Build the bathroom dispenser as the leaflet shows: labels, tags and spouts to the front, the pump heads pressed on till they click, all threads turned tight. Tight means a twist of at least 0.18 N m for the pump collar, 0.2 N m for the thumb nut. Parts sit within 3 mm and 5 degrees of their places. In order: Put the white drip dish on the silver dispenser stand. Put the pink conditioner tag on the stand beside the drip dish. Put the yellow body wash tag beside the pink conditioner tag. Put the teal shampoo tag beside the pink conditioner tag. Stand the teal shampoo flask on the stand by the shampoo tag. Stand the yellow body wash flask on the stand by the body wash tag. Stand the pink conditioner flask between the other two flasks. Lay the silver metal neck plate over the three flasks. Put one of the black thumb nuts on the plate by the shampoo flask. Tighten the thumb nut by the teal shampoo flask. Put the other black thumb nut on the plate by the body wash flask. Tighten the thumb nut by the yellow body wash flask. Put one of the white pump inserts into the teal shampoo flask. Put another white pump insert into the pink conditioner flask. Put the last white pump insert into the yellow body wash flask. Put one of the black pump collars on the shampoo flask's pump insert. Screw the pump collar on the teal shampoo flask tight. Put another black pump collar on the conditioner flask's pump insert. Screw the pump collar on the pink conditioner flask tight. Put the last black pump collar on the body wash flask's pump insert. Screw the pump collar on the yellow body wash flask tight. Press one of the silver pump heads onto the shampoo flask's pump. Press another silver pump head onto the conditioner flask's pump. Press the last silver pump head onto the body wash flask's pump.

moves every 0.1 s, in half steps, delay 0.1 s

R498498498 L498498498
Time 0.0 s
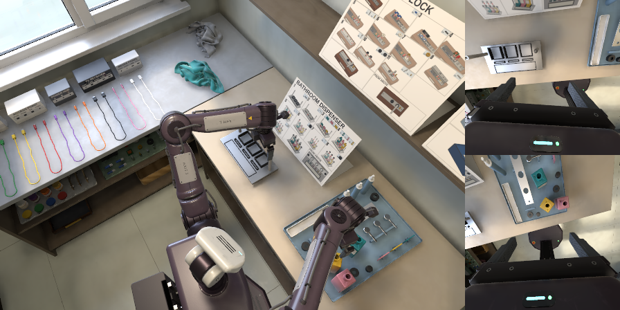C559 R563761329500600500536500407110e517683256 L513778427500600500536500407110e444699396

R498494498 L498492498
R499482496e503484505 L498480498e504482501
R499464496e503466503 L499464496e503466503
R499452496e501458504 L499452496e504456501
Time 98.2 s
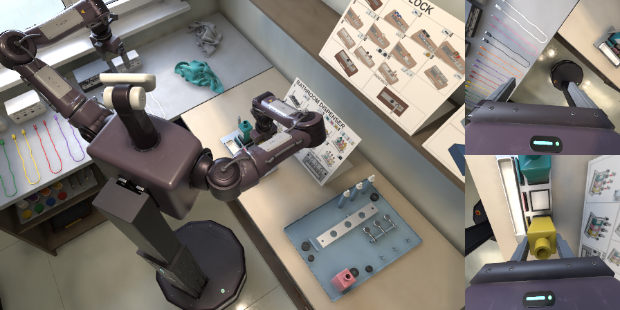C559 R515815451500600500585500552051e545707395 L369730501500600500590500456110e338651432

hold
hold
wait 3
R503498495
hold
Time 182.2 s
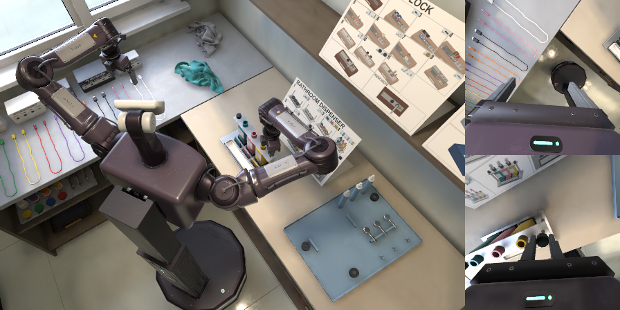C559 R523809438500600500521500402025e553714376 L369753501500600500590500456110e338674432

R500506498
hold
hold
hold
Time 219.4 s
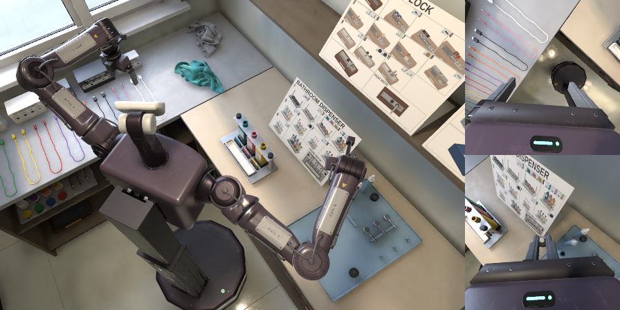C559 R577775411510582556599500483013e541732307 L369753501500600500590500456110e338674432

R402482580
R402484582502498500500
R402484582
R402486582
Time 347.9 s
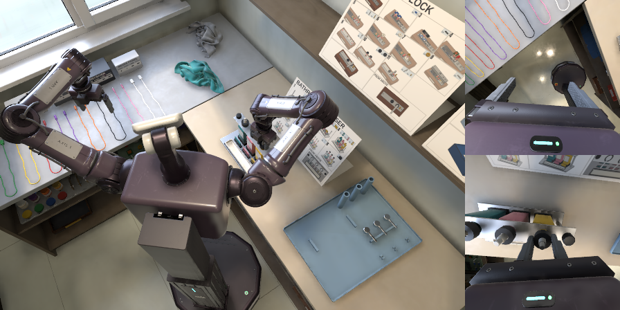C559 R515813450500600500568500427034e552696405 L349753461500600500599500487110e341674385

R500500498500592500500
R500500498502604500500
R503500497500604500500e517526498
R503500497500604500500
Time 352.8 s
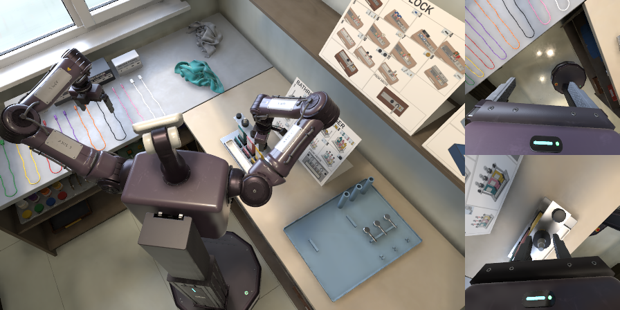C559 R515813450500600500487500401042e553697405 L349753461500600500599500487110e341674385

R501500496500396500500
R502500498500394500500e491494504
R500500498500402500500e497502503
R501498496500440500500
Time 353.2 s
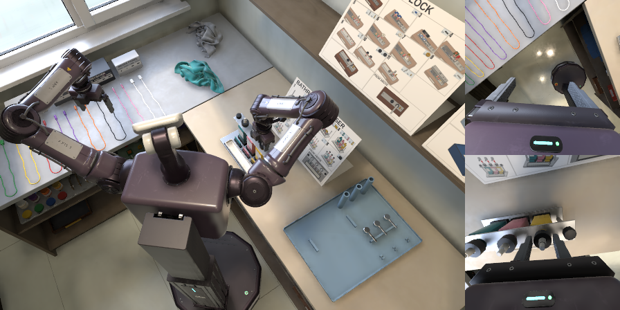C559 R515813450500600500561500421042e552696405 L349753461500600500599500487110e341674385

hold
R502500498
R502500498500500500460
R500500498500500500460
R500498498500500500460
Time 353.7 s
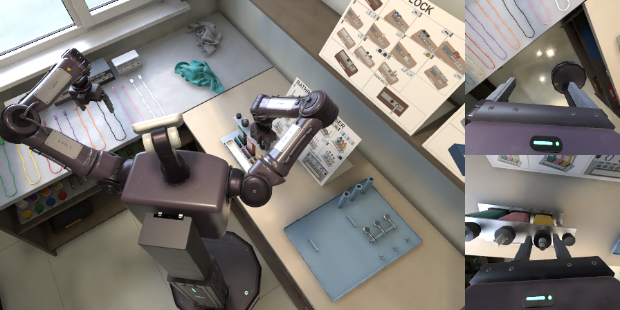C559 R515813450500600500568500427042e552695405 L349753461500600500599500487110e341674385

hold
hold
R500500498500502500490
R500500498500502500490
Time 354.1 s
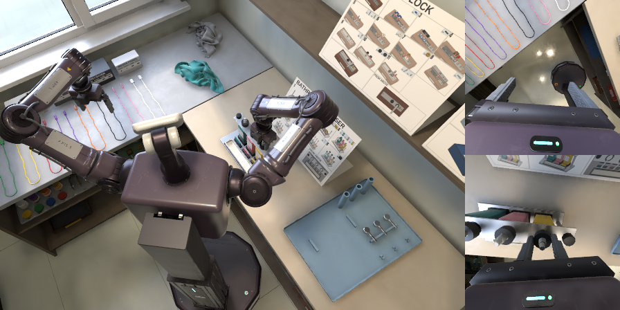C559 R515813450500600500568500427035e552695405 L349753461500600500599500487110e341674385

R500500498500500500490
hold
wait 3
R500500498500544500500
R500500498500590500500e516524500
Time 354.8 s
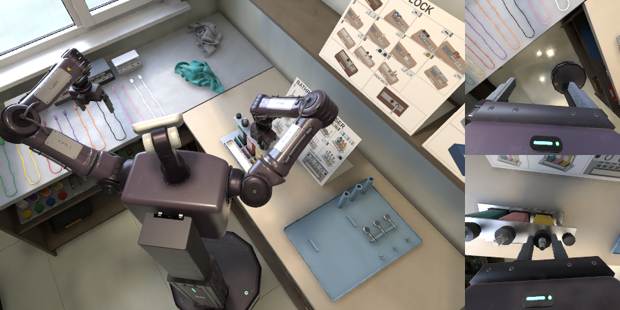C559 R515813450500600500557500418035e552696405 L349753461500600500599500487110e341674385

R502500498500604500500
R503500497500604500500
R501500496500604500500e515524499
R501500496500604500500
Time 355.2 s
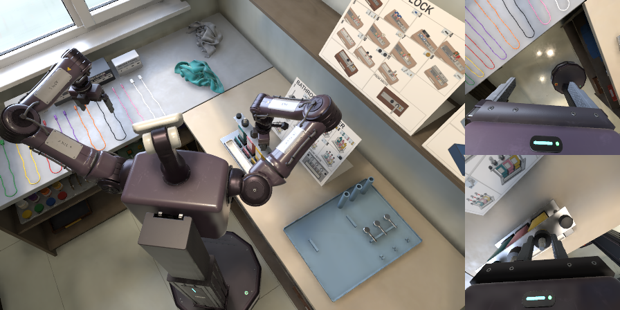C559 R515813450500600500480500402035e556701404 L349753461500600500599500487110e341674385

R501500496500606500500
R501500496500606500500
R501498496500604502500e502506500
R501498496500604502500
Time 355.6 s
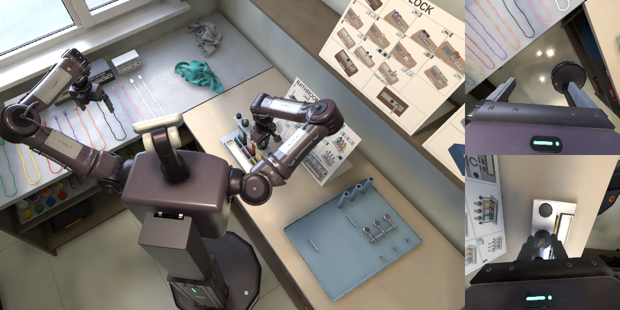C559 R515813450500600500415500447035e558704403 L349753461500600500599500487110e341674385

R499500496500604500500e494502507
R499500496500606500500
R499498496500606502500e495496503
R499498496498604502500
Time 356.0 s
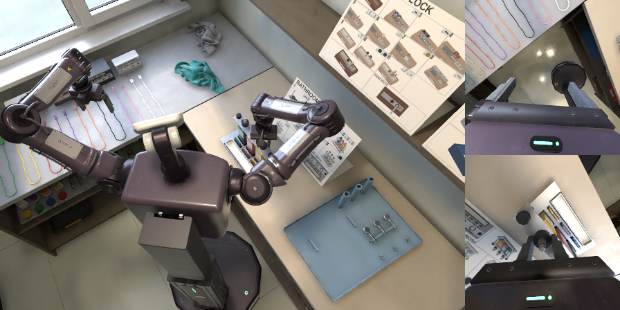C559 R515813450500600501403500526035e558704403 L349753461500600500599500487110e341674385

R497498495498604500500e496506507
R497498495500604500500e492496506
R497498495500604502500
R497498497500606502500e497502503
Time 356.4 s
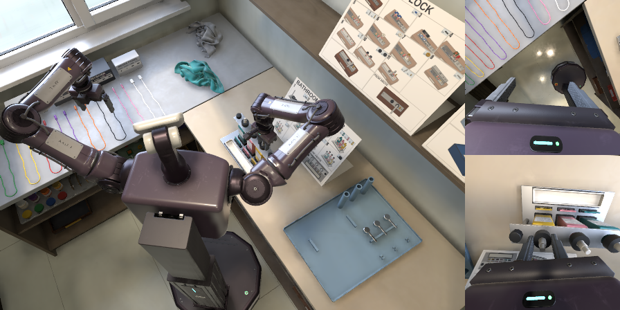C559 R515813450501600500452500588035e558704403 L349753461500600500599500487110e341674385

R497498497500606502500
R497498497500604502500e497500503
R497498497500604500500e492494506
R497498497500598500500
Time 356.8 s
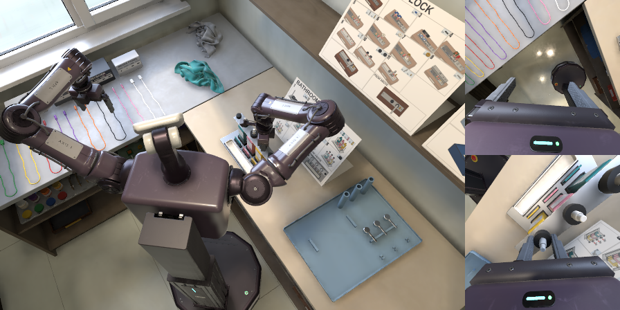C559 R515813450500600500529500596035e558704404 L349753461500600500599500487110e341674385

R498498498500564500500
hold
hold
hold
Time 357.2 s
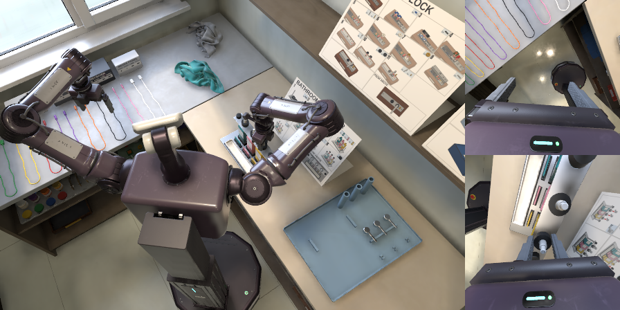C559 R514813450500600500553500585035e558705404 L349753461500600500599500487110e341674385

R503498497500504500510
R503498497500504500507
hold
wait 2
R500500498
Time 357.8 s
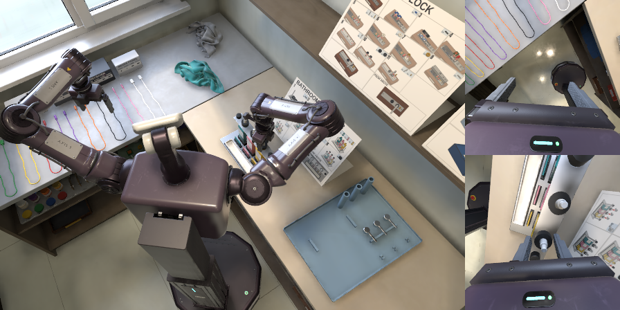C559 R515813450500600500555500584042e559705403 L349753461500600500599500487110e341674385

hold
hold
hold
hold
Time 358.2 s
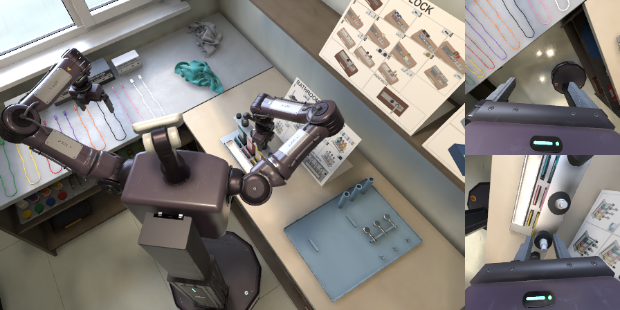C559 R515813450500600500555500584042e559705403 L349753461500600500599500487110e341674385

hold
R500482498
R503462497500496500500
R518438484500484500500
R536426467500466502491
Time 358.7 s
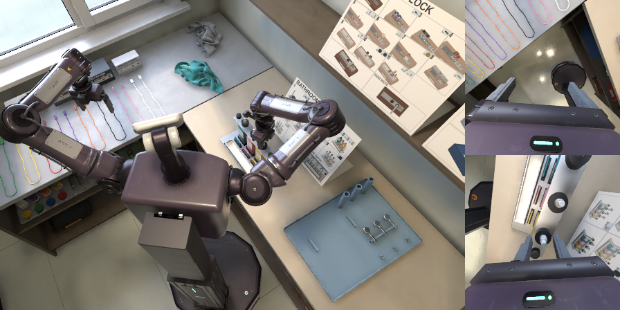C559 R516805449501600500550500587042e560701399 L349753461500600500599500487110e341674385

R564450445500440500500
R588484428500416500500
R595504423498408500500
R592510426498412498500e542530403
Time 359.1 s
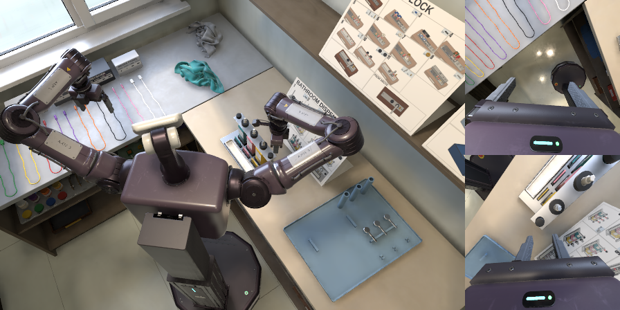C559 R533799435500600500495500600033e571702377 L349753461500600500599500487110e341674385

R568510442500432498500e530532421
R544506461500456500500e518534449
R533504471498466498500
R533504473498468498500
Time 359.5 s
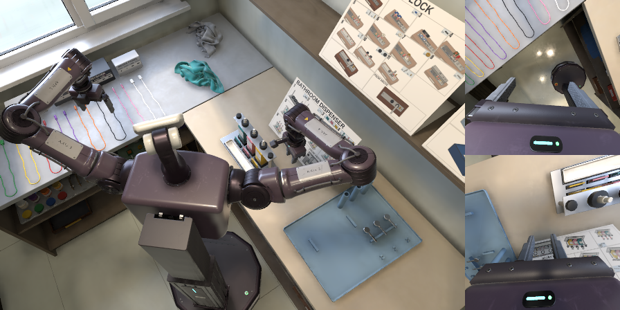C559 R544801425500600500455500589033e577710362 L349753461500600500599500487110e341674386

R535504471500468500500
R533504471500470500500e510552457
R526502475500476498500e502520472
R519500480500480498500e499490479
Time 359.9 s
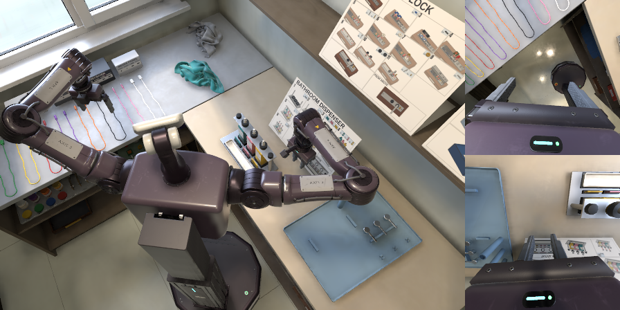C559 R551802419500600500436500577033e579721353 L350753461500600500599500487110e341674385

R517500481500482500500e493460484
R517500481498484500500
R517502481500484500500
R517502481500484500500
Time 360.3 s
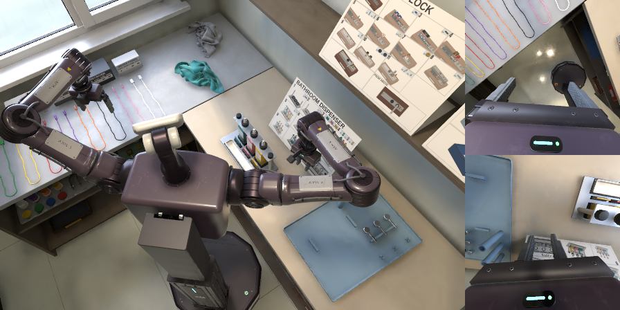C559 R555802416500600500426500568033e577711349 L349753461500600500599500487110e341674386

R518500484500484500500
R516500483500484500500
R518500484502484500500
R516500483502482500500
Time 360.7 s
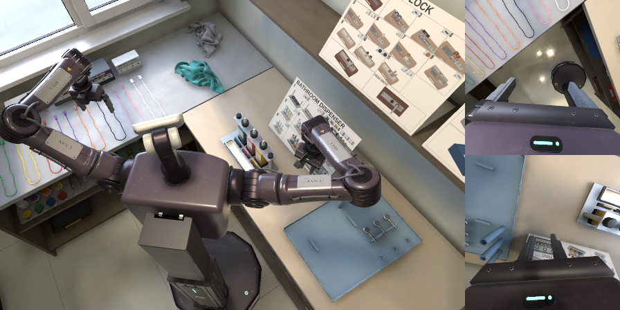C559 R559803413500600500418500558033e575704346 L349753461500600500599500487110e341674386

R518500482500480500500
R544506461500456500500
R576510435500426500500
R592514420500414498500
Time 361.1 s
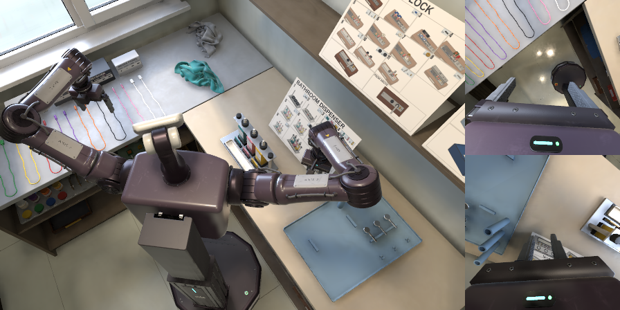C559 R569804404500600499403500526033e569694341 L349753461500600500599500487110e341674386

R596518419502418498500
R594524421500428500500
R591532422500440500500
R591540424500454500500
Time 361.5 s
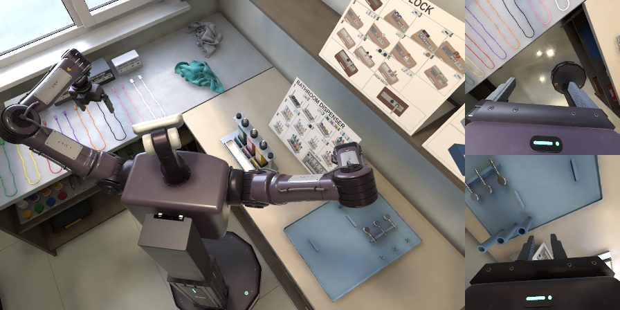C559 R590810386500600500404500471033e564687339 L349753461500600500599500487110e341674386

R588546426500466500500
R587552425500478500500
R584556427500486498500
R574558437500490498500
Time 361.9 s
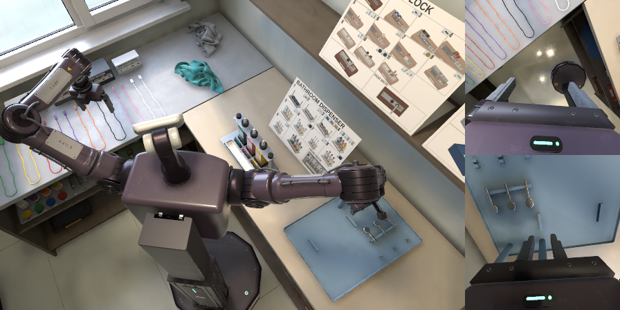C559 R609822369500600500412499453033e569693342 L350753461500600500599500487110e341674386

R561560448500492498500
R538554466
R516546483
R501534494
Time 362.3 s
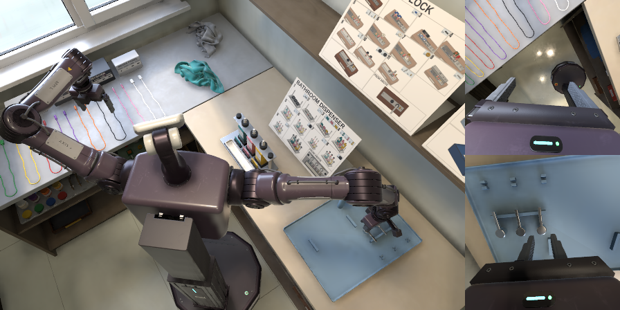C559 R619834361500600500413500450033e574704344 L350753461500600500599500487110e341674386

R496522499
R498510500
R498504500500500500500
R498502500
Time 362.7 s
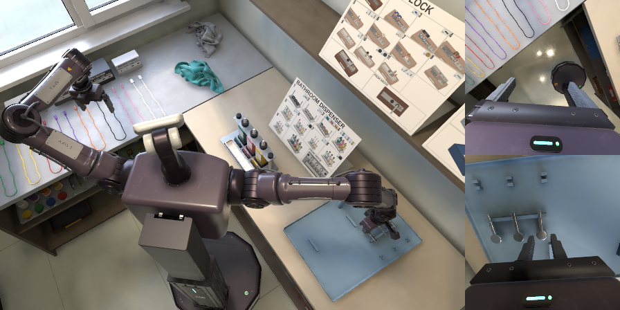C559 R619838361500600500413500450033e575706345 L350753461500600500599500487110e341674386

hold
hold
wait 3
R496496499
hold
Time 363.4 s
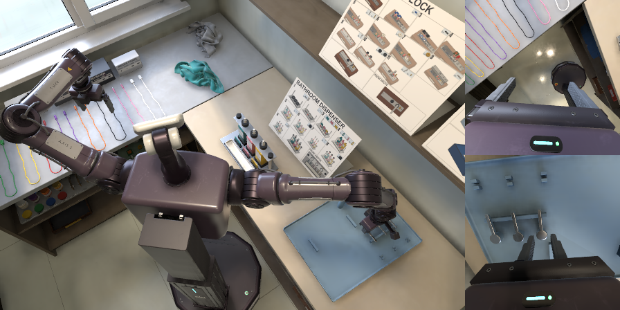C559 R618838362500600500413500450033e575706345 L350753461500600500599500487110e341674386

hold
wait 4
R500512498
R500524498500498500500
R500530498
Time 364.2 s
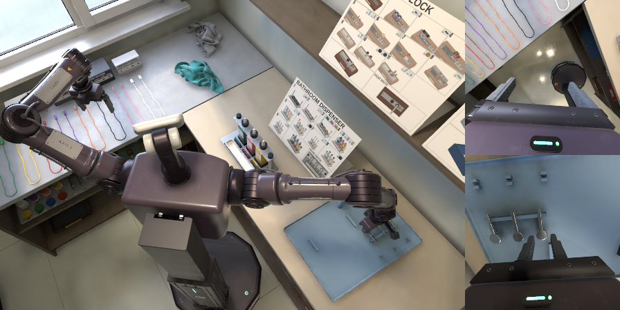C559 R619840362500600500414500450033e576709345 L349753461500600500599500487110e341674386

R500530498
R498522498
R498514500
R498506500
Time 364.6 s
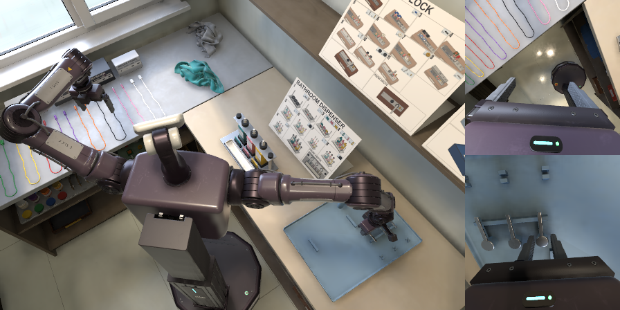C559 R619846361500600500414499449033e577714346 L350753461500600500599500487110e341674386

R496504499
hold
hold
R500498498500500500467
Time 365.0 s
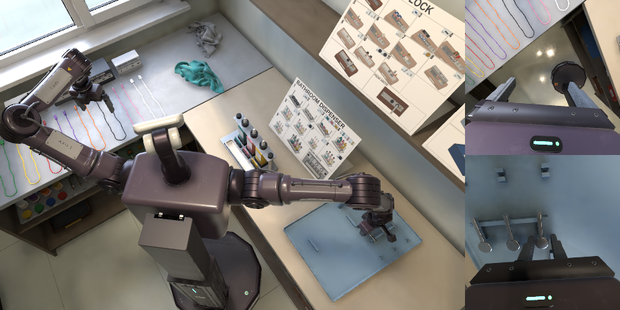C559 R619847362500600500414500449033e577714346 L350753461500600500599500487110e341674386

hold
hold
hold
hold
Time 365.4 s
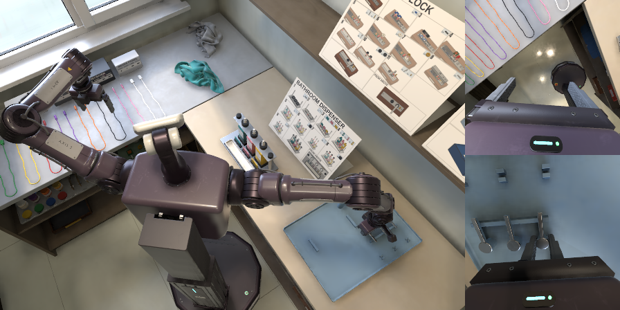C559 R619847362500600500414499449024e577714346 L350753461500600500599500487110e341674386

hold
R498480500
R491460502500502498500
R466448515500512498500
R435444533502524500500e482450480
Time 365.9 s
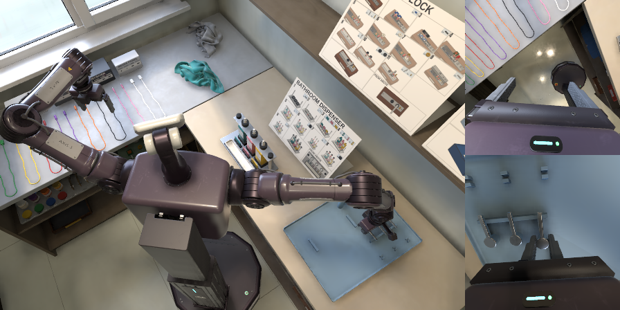C559 R616840363501600500412500453024e575707345 L350753461500600500599500487110e341674386

R409452547500534502500
R393466556500540502500
R390472561500544500500
R387472563500544500500
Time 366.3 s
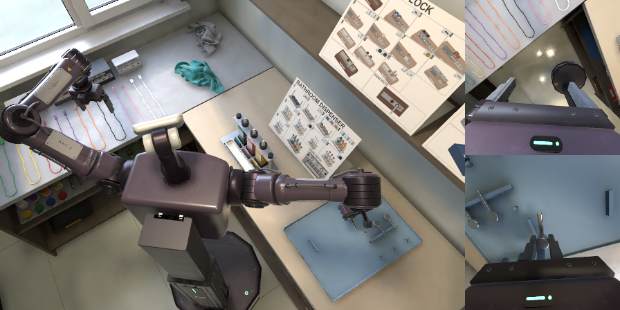C559 R594832376501600500402500481024e571699341 L349753461500600500599500487110e341674386

R388472561500544502500
R388472561500544502500
R388472561500544500500
R388472561500544500500
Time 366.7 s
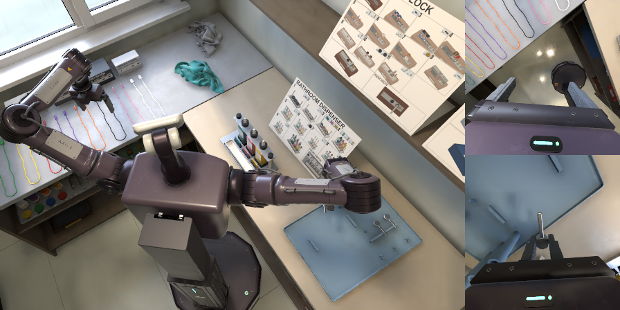C559 R569825391500600500401500515024e572701340 L349753461500600500599500487110e341674386

R388472561500544500500
R388472561500544500500
R390472561500544500500
R397474557500542502500
